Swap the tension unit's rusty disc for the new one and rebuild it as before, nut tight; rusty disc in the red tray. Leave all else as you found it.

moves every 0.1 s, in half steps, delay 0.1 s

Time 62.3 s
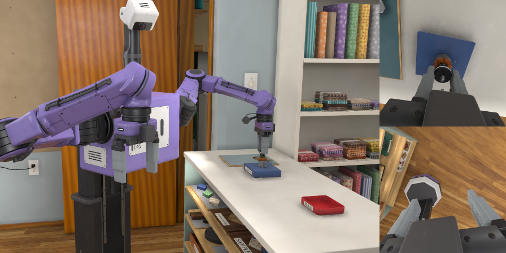C509 R468570490500600500440500420094e392550495 L576602691500600500519500402033e503529729

hold
L500484500
L500466503
L499442510
L496432524
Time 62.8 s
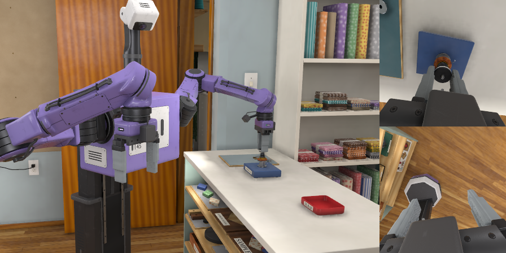C509 R468570490500600500440500420094e392550495 L576598692500600500519500402033e502528728

L490444561
L481470603
L475500631
L474520644
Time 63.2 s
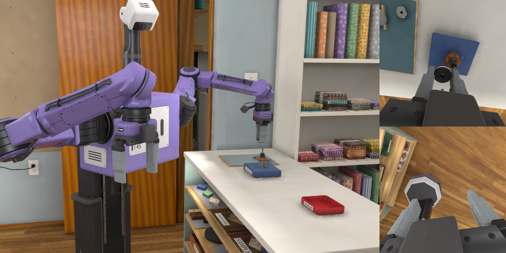C509 R468570490500600500440500420094e392550495 L574592707500600499519499402033e495527729

L474540641
L475558631
L478588606e477542514
L484612578e493550516
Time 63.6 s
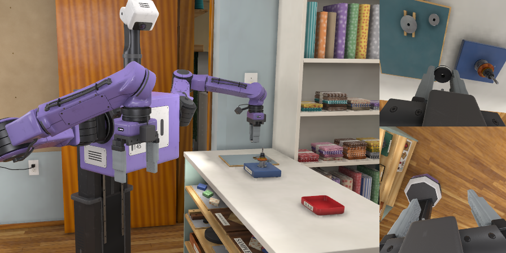C509 R468570490500600500440500420094e392550495 L571599725500600499519499402033e488531731

L491624545e506548514
L496620521e514542511
L500596506e514534509
L500568500
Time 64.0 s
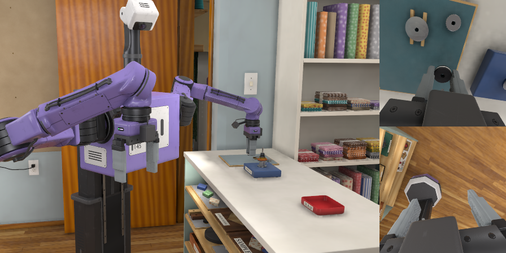C509 R468570490500600500440500420094e392550495 L570618731499600500519500402033e489538733

L501538499
hold
hold
hold
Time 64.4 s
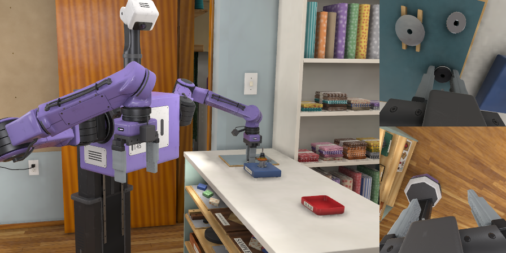C509 R468570490500600500440500420094e392550495 L570623731500600500519500402033e490540733

L499500499
hold
L499500499500500500513
L500500500
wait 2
